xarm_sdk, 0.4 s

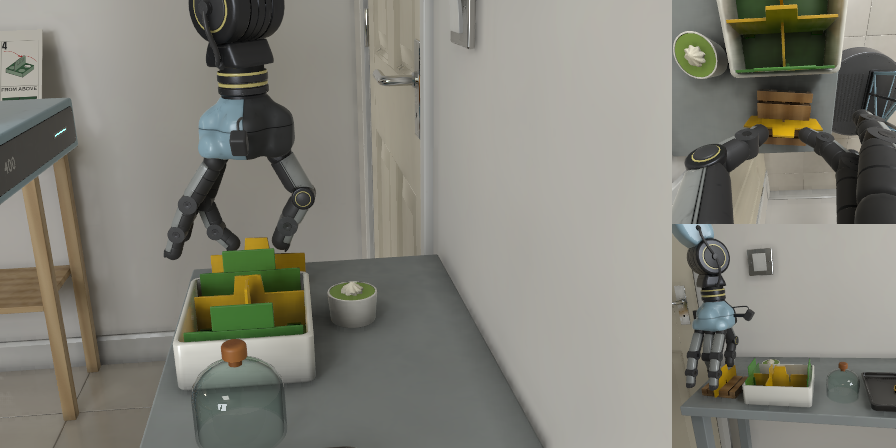R 477 -91 74, 0 0 -100, -100 7 0, 40, tips 0 -33 175, 30 98 176, 0 30 178, -30 100 174. Camera 555 -986 384, 2 95 -32, 100 -4 -4
arm.set_servo_cartesian([476.9, -91.0, 74.4, -180.0, 0.0, -94.0])
arm.set_gripper_position(221)
arm.move_thumb(0.0, -32.8, 175.3)
arm.move_index(30.3, 97.8, 175.5)
arm.move_middle(0.0, 30.1, 177.7)
arm.move_ring(-30.3, 99.5, 174.3)

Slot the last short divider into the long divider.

arm.set_servo_cartesian([477.0, -91.0, 74.6, -179.9, 0.0, -93.9])
arm.set_gripper_position(177)
arm.move_thumb(0.0, -28.8, 175.2)
arm.move_index(30.3, 124.8, 156.6)
arm.move_middle(0.0, 26.6, 177.7)
arm.move_ring(-30.3, 124.5, 157.3)
